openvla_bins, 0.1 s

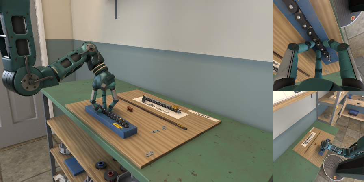R -137 74 795, -3 95 30, -94 -13 33, 27, tips 0 -22 152, 20 12 153, -18 10 153. Base. Camera 368, 3 -95 -30

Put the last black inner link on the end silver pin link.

128 128 128 128 128 128 52 128 127 128 127 128 128 128 128 128 128 128 128
